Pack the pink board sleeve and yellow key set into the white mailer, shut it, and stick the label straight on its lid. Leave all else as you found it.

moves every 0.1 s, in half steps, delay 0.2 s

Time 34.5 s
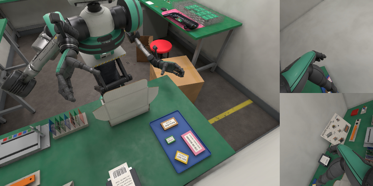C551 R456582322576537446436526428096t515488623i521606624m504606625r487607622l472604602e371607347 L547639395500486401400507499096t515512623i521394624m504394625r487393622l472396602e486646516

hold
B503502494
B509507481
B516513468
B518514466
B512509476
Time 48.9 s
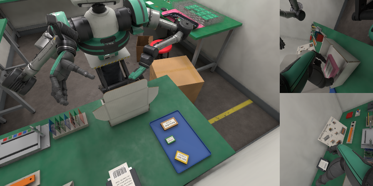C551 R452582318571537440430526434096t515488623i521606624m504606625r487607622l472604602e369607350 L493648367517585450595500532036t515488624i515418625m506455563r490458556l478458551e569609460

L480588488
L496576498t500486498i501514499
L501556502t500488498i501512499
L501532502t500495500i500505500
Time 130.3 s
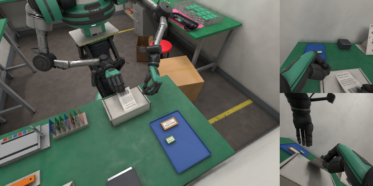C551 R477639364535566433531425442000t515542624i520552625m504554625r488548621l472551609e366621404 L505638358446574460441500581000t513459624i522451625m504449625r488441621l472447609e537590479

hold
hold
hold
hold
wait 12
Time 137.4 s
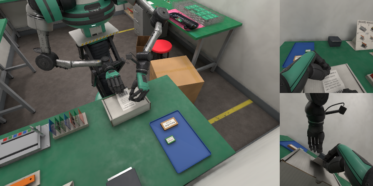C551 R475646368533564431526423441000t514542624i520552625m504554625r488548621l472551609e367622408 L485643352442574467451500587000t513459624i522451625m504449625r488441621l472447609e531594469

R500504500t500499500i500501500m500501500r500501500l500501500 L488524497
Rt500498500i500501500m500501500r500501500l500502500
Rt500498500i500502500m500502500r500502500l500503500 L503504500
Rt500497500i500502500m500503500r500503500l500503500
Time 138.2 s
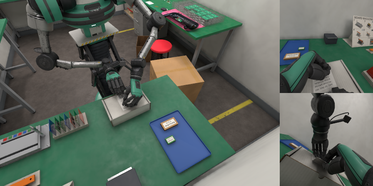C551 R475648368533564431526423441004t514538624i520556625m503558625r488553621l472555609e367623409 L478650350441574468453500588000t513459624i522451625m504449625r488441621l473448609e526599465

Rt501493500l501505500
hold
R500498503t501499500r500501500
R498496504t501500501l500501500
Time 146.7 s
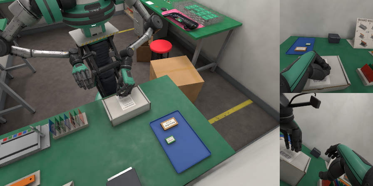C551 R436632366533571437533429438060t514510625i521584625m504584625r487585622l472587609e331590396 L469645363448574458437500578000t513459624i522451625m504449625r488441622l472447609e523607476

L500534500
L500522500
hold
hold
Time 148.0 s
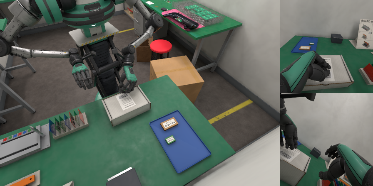C551 R436632366533571437533429438060t514510625i521584625m504584625r487585622l472587609e331590396 L475643368448574456436500576002t513463624i522446627m504445625r487442621l472443609e525607482

L557468527498500501500t501506500i499492498m500493500r500493500l500493500e535464541
L559470527498500501500t501502500i499497499m500497500r500497500l501497500e533460542
L562470527497500502500t500507500i499494499m500492500r500492500l500492500
L562470527t500503500i500497500m500496500r500497500l500497500
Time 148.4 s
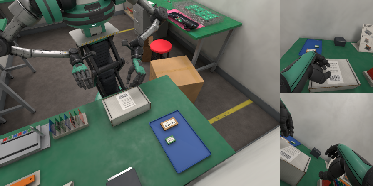C551 R436632366533571437533429438060t514510625i521584625m504584625r487585622l472587609e331590396 L485637372448573456435500576012t514467624i522439626m504441625r488440622l472439609e533600490

L561472529500500503500t500508500i500492500m500492500r500492500l500492500
L555476525500500503500t501506501m500493500r500494500l500494500
L537486514498500501500
L514494504
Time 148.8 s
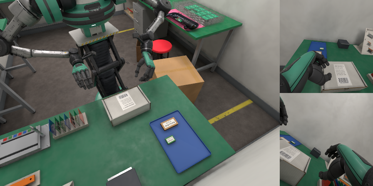C551 R436632366533571437533429438060t514510625i521584625m504584625r487585622l472587609e331590396 L499630379446571455435500576027t514474624i522432625m504432625r488432622l473430609e539591499

Lr500499500l500499500
hold
L498500501
hold
hold
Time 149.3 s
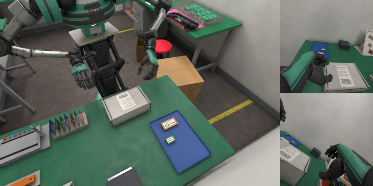C551 R436632366533571437533429438060t514510625i521584625m504584625r487585622l472587609e331590396 L503629380446571454436500576034t515478625i521429625m504428625r488428622l473426609e540588502

hold
hold
hold
hold
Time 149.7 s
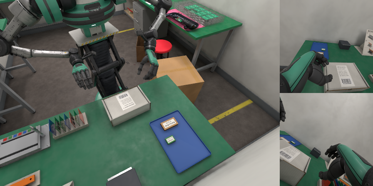C551 R436632366533571437533429438060t514510625i521584625m504584625r487585622l472587609e331590396 L502629380446571454436500576034t515478625i521429625m504428625r488428622l473426609e540588502

hold
hold
hold
hold
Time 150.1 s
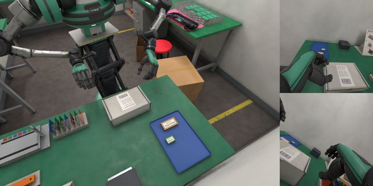C551 R436632366533571437533429438060t514510625i521584625m504584625r487585622l472587609e331590396 L502629380446571454436500576034t515478625i521429625m504428625r488428622l473426609e540588502

done
